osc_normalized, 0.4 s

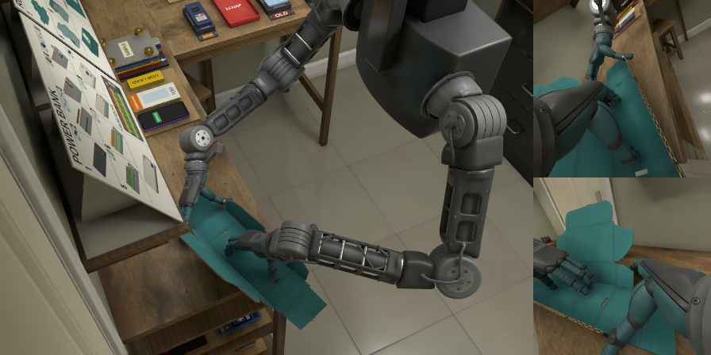R 538 -13 817, -25 66 -71, 91 42 7, 96, tips 15 -35 108, 21 127 109, 4 128 110, -12 129 107. L 485 136 815, 14 5 -99, -43 90 -2, 96, tips 16 11 122, 21 -107 124, 4 -107 125, -13 -108 121. Base. Camera 769 796 2110, -26 -54 -80, -90 43 0

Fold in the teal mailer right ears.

[-0.005, -0.015, 0.034, -0.004, -0.007, -0.050, -1.00, 0.000, 0.051, 0.041, 0.000, -0.049, 0.039, 0.000, -0.050, 0.041, 0.000, -0.036, 0.023, 0.000, 0.000, 0.000, 0.000, 0.000, 0.000, -1.00, 0.000, 0.000, 0.000, 0.000, 0.000, 0.000, 0.000, 0.000, 0.000, 0.000, 0.000, 0.000, 0.000, 0.000, 0.000]
